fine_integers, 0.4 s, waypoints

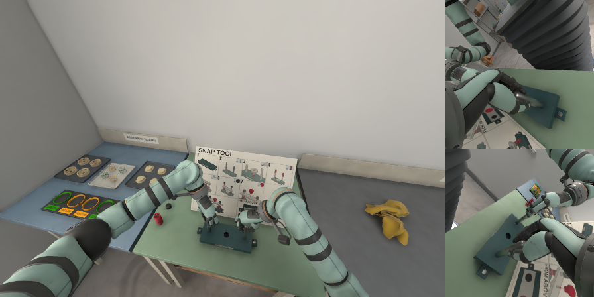R 347 -138 902, 0 0 -100, 38 93 0, 14, tips 14 24 104, 18 51 106, 4 52 105. L 394 -8 903, 0 1 -100, 79 61 1, 14, tips 13 -25 104, 18 -51 105, 3 -52 105. Base. Camera 112 -15 1454, 78 -13 -61, -15 -99 1
34719,-13834,90212,6055,30780,10,1448,1411,2427,10447,1784,5089,10556,380,5183,10512,39406,-773,90314,13821,28212,132,1425,1253,-2492,10441,1765,-5144,10515,323,-5210,10535,0,0,0

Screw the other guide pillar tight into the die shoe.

34728,-13916,90235,-7645,30509,27,1893,1298,2332,10421,1781,5524,10549,379,5515,10506,39386,-646,90311,517,31442,113,1898,1253,-2392,10441,1760,-5555,10507,316,-5614,10530,13,5,-3
